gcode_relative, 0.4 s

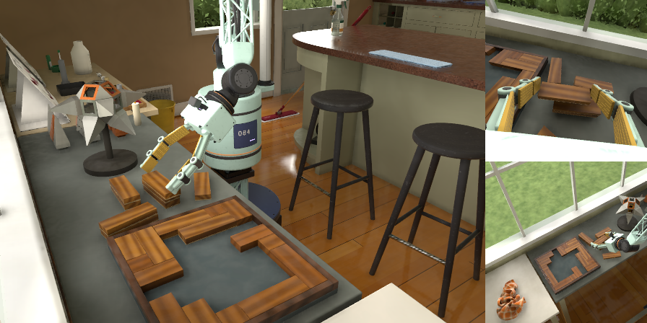R 650 -588 87, 8 -79 -61, -99 -11 1, 133. Base. Camera 1562 -887 581, -77 47 -44, 53 85 -2

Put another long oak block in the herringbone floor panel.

G91 G1 X91.1 Y-20.0 Z2.5 A0.1 B0.2 C-2.6 S124.4
